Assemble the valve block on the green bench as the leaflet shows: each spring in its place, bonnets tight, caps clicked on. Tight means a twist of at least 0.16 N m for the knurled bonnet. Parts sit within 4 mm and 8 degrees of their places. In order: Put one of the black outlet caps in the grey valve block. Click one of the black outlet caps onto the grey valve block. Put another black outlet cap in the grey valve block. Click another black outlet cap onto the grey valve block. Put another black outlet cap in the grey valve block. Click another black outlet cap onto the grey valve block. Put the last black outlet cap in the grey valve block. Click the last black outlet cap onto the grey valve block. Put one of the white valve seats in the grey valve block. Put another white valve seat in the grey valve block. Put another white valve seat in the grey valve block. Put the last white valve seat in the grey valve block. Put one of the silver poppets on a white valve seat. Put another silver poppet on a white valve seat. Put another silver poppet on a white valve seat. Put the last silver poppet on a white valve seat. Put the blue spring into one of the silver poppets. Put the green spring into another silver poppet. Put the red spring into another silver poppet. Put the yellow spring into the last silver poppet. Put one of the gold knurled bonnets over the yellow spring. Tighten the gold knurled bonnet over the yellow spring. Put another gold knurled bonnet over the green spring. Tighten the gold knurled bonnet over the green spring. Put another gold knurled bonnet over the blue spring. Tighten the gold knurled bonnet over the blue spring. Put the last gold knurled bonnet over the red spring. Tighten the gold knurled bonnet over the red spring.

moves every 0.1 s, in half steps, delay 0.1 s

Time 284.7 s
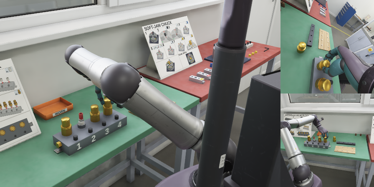C526 R472636506499600504595499531022t514527624i524563626m506564625r490543556l478542551e490576415

R504500498496572500500
hold
hold
hold
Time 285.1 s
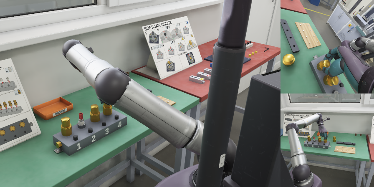C526 R472636506502600504598499483022t513527624i524563626m506564625r490543556l478542551e485584427

hold
R504502498496498502500t503512497i499494498m500497499
R504502498496494502500t501502500i500499500m500499500
R502500500496478502500t500498500i500502500m500502500
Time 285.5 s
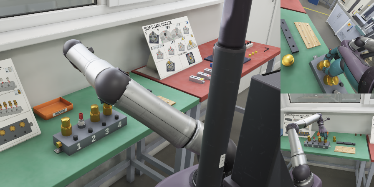C526 R472636506501600503598499482022t513526624i524563626m506564625r490543556l478542551e485584428

R502500500496458502500t500497500i500504500m500504500
R502500500496426500500t500496500i500508500m500506500r500499501l500499501
R502498498496396500500t501497499r500499502l500500503e532450412
R500498498498376500500t501500500i500503500r500498506l500499504
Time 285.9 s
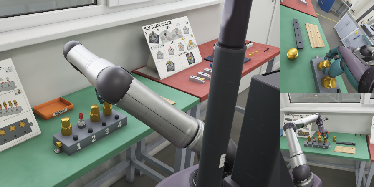C526 R473636506500600502599500511032t513522625i524570626m506569625r490543556l478542552e487581423

R502498498498366500500t501501500i500500499m501501500r500499504l501497504
R502498498498364498500t501501500r500497504l501498504
R502498498500364498500t501501500r500498504l501499503
R500500498500364500500
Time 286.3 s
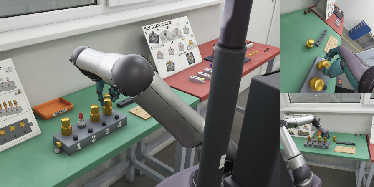C526 R473636506500600499563501577033t514523624i524571625m506571625r490540562l479539557e498568408

R500502498502366500500l500500502
R502502498500372502500r500501501
R502500496500380502500r500501501
R502498498500390502500r500501501
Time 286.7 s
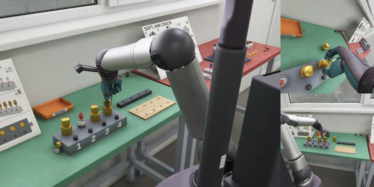C526 R472637506501600499491501600032t515523624i524571625m507571625r490540565l479539559e521552410

R502496498502402502500
R502494500502412502500
R502494500502418504500
R502494500500418504500
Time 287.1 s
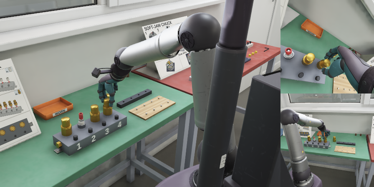C526 R472637505502600499438502578032t515523624i524571625m507571625r490540566l479539559e538546421

R502494500500416504500
R500496500500410504500
R500496500500396502500
R500496500498380502500e472524584
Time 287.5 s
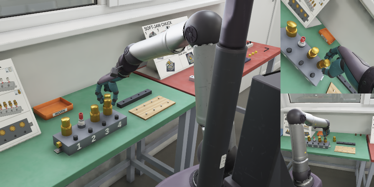C526 R473636505502600500408501539032t515523624i524571625m507571625r490540566l479539559e542546430

R500496500498370502500
R500496500496366504500
R502498500496364504500
R502498500496364502500
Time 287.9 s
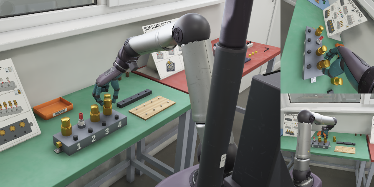C526 R472636505501600501406502465032t515523624i524571625m507571625r490540566l479539559e537551444

R504498500496364502500
R502498500498364500500e442572580
R504498500498364500500
R502498500498374500500
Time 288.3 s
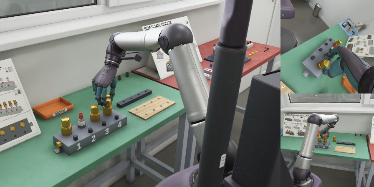C526 R472636506500600501460501408032t515523624i524571625m507571625r490540566l479539559e529561460

R502496500496414500500
hold
R504498498498486498500
hold
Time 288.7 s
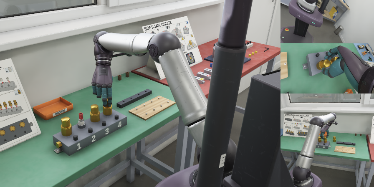C526 R472636506500600500506500400032t515523624i524571625m507571625r490540566l479539559e522569466

hold
R502498500t500501500
R502498500500502500500t500505500i500496500m500496500
hold
R502498500500506500500t500504500i500496500m500496500
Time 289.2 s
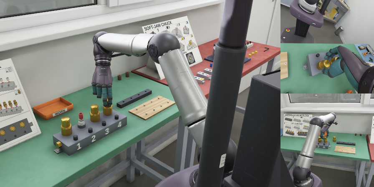C526 R472636506500600500507500400030t515525624i524570625m507570625r490540566l479539559e521570467

R502498498500512500500t500499500i500496500m500496500
R502498498500524502500i500496500m500496500
R504498498500536502500i500495500m500501500
R504498500500558500500t501506499i499500500m500500499
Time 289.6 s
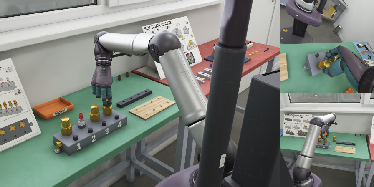C526 R472636505500600500500500400025t515525625i524565625m507565625r490540566l479539559e522569466

R502498500500582500500t501510498i499498499m499497499r500500498l500500498e532462470
R502500500500606500500t501510498i499497499m499496499r500500497l501500497
R502498500500622502500m500495499
R502498500500632502500t502509498i499495498r500500497l501501497
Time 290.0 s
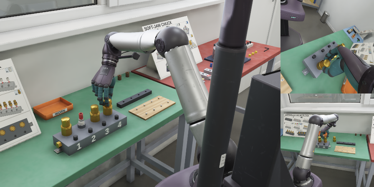C526 R472636506501600500459500409022t514528624i524565625m506565625r490540564l479539558e528563462

R502498500502636502500t502510498m500495498r500500497
R502498498502638500500t502511497i499494498r500500497l500500498
R504498498502636500500r500500497l500500498
R504498500500630502500l500500498
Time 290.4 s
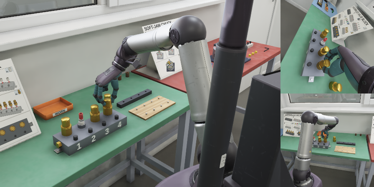C526 R472636505501600500406501465022t514528624i524564625m506565625r490540560l479540555e537552448

R504498500502624502500r500501497l500501498
R502498500502612500500
R502498500502598500500
R502498500502586500500t503510498m500494498r499501499l500501499e490494442
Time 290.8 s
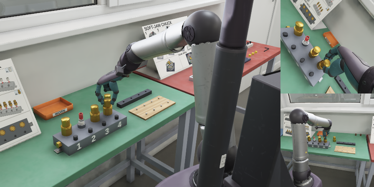C526 R472636505501600499408501539021t514529624i524565625m506565625r491541557l479541552e542546432

R502498500502582500500
R502498500502580500500
R502498500502580500500r500502499
R502498500500582500500
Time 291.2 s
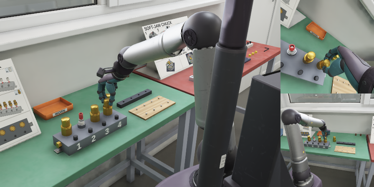C526 R472636505500600499438501578021t515528624i524565625m506565625r490542556l478542551e539545423

R502498500500596500500
R502498500502614500500e380546430
R502496500502628498500
R502496500502634498500
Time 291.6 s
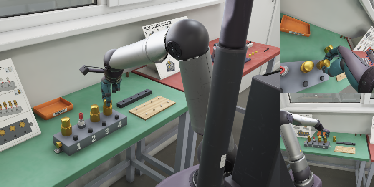C526 R472637505500600499487501599022t515528624i524565625m506565625r490543556l478542551e527549413

R502496500502636500500
R502498500502638500500
R502498500500638500500
R502500500498638500500
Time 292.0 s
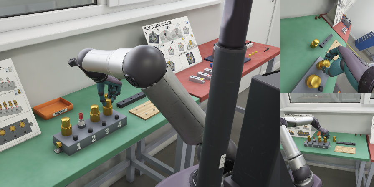C526 R472636506500600501562500579022t515527624i524564625m506564625r490543556l478542551e503564408

R502500500498636500500
R502500500498634500500
R504500500496600500500
R504500500496558502500
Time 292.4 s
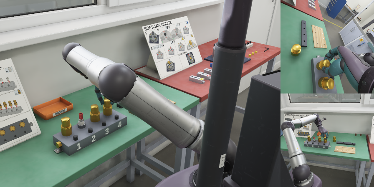C526 R472636505501600502600499509022t514528624i524564625m506564625r490543556l478542551e488579422

hold
hold
hold
R504498500498484502500t501510497i499496499m500497499
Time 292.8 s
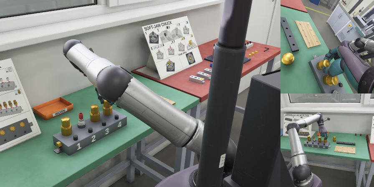C526 R472636505501600501599499484022t514527624i524564625m506564625r490543556l478542551e486583429

R502498500498466502500t500504499i500498500m500499500
R502498500500430502500t500499500i500501500m500501500e514470438
R502498500500398500500t500497500i500503500m500503500
R502498500500376500500t500496500i500504500m500504500
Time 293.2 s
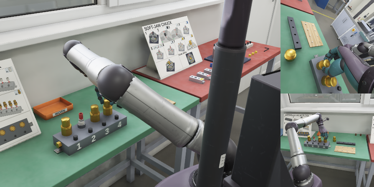C526 R472636506500600500600500502023t515526624i524565625m506564625r490543556l478542551e488580425

R502498498500366500500
R502498500502364500500i500502500m500502500r500498502l500499502
R502500498502364500500m500502500r500499504l501498503
R502500498502364500500t501500500i500501500r500497504l501498505
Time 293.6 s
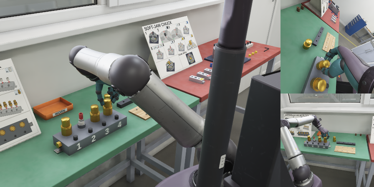C526 R472636506500600499572501570031t514523624i524569625m506568625r490543556l478541552e499567410

R502500498502366500500i500501500r500499505l500500504
R502500498500370502500t500501500r500500504l500500502
R500500498500378502500r500500504l500500502
R502498498502390502500r500500502
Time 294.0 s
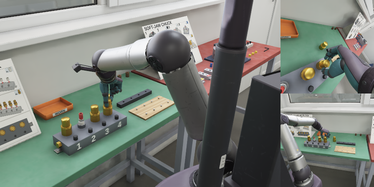C526 R473637506501600499501501600032t515523624i524570625m506570625r490541562l478540557e521552411

R502496498502404502500r500500502l500500502
R502494498502414504500r500500502
R502494500500420504500
R502494502500420504500l501499501
